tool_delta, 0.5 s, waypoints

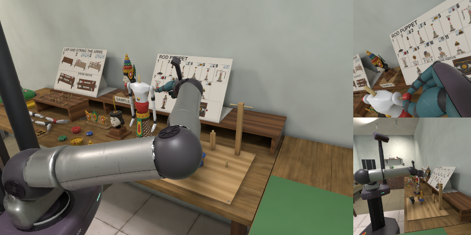R -78 304 939, -81 34 48, 51 0 86, 4, tips 16 34 124, 16 59 126, 7 45 63, -10 43 56, -22 42 51. Base. Camera 592, -2 42 91, 100 4 0

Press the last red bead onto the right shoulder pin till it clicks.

R501499508500500500496t501509497i501490497m500500500r500500500l500500500
